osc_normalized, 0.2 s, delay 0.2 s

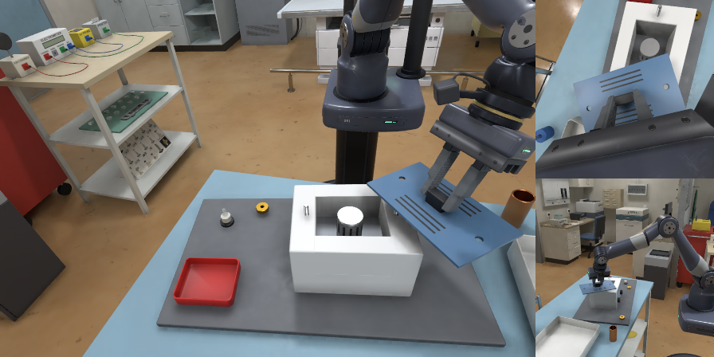R 633 121 995, 25 -35 -90, -81 -59 0, 31. Base. Camera 1026 -7 1345, -73 -25 -63, -23 97 -12

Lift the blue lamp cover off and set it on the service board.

[0.003, 0.100, -0.036, -0.001, -0.003, -0.223, 0.64, 0.000, 0.000, 0.000]
